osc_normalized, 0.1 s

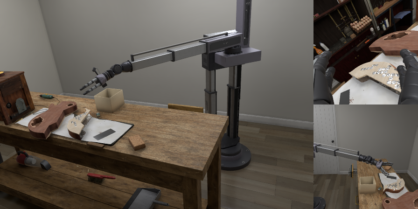R 415 -1280 234, 35 -89 -28, -89 -22 -40, 126, tips 18 -74 147, 18 74 147, -18 74 147, -18 -74 147. Camera 2010 -1246 785, -88 23 -42, 29 95 -10

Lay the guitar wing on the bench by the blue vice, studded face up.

[0.000, 0.000, -0.031, 0.000, 0.000, 0.000, -1.00, 0.000, 0.000, 0.000, 0.000, 0.000, 0.000, 0.000, 0.000, 0.000, 0.000, 0.000, 0.000]
